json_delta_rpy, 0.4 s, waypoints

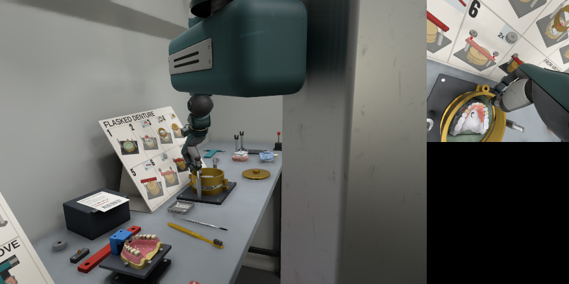R 559 30 60, -23 -22 -95, 90 32 -29, 0, tips 15 41 124, 21 54 125, 1 53 124. Base. Camera -309 299 364, 91 -35 -22, -37 -93 -4

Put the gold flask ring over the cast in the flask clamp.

{"arm": {"position": {"x": -0.1, "y": -0.5, "z": -9.1}, "rotation": {"roll": -0.2, "pitch": -0.1, "yaw": -0.1}, "thumb": {"thumb_x": 1.1, "thumb_y": 33.2, "thumb_z": -18.0}, "index": {"index_x": -1.4, "index_y": -22.5, "index_z": -11.6}, "middle": {"middle_x": 3.5, "middle_y": -11.6, "middle_z": -6.7}}}
